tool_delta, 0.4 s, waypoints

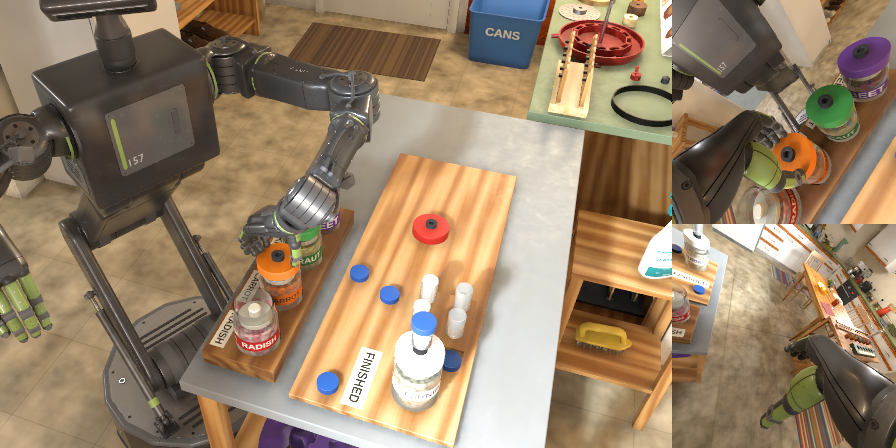R -447 710 611, 0 100 0, 66 0 -76, 96, tips 15 -12 123, 21 106 124, 4 106 125, -13 107 122, -28 104 102. L -109 844 839, -1 100 0, 72 0 -69, 56, tips 23 -11 124, 21 -84 125, 2 -81 123, -13 -79 122, -28 -81 109. Base. Camera 991, 0 68 74, 100 0 0

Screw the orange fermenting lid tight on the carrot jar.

R500502500500500500500 L501499502501501489528t492517501i500486501m501483502r500478500l500481496 B500500500
